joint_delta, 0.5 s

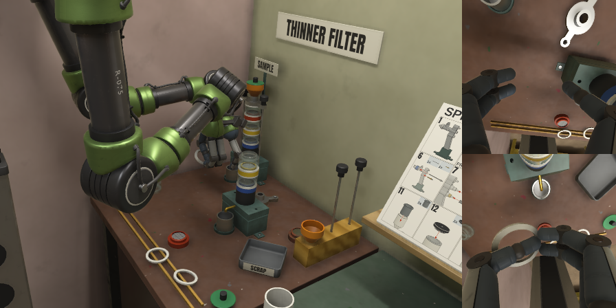R joints -24 -2 114 34 -91 126, 410 -11 208, -1 -2 -100, -9 -100 2, 0, tips 0 -6 129, 12 7 130, -12 6 130. L joints -5 11 86 39 -89 102, 540 110 134, 0 0 -100, 9 -100 0, 61, tips 0 40 138, 12 -38 140, -12 -38 139. Torso joints 774. Base. Camera -112 -847 695, 52 74 -42, 83 -56 5

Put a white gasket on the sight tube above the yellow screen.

R606639407545414446500t500501500i500498498m500497497 L499499502499500501500t500500501i500500500m500501501
